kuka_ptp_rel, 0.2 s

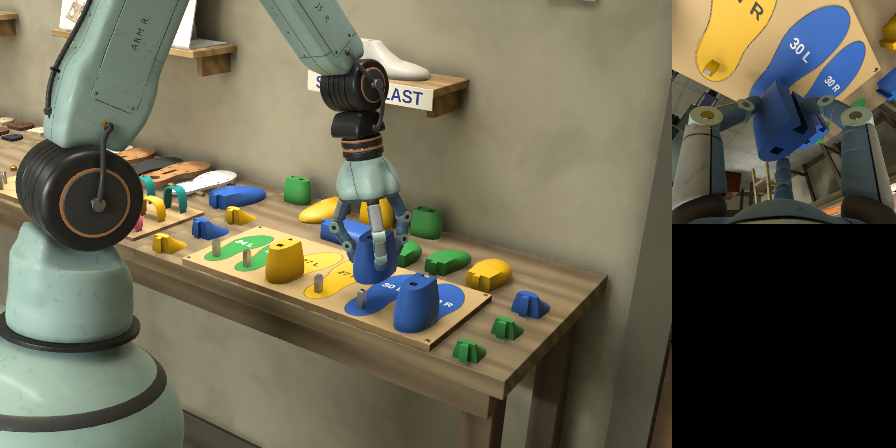R joints 20 9 123 -12 33 69, 346 -180 93, 3 -20 -98, 18 -96 20, 53, tips 0 -36 147, 28 16 145, -31 17 146. Torso joints 205. Base. Camera -596 -747 552, 77 53 -35, 57 -82 3

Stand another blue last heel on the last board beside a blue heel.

PTP_REL {A1 -0.14, A2 -0.53, A3 1.98, A4 -0.97, A5 -1.07, A6 3.71}
GRIP(38.6)
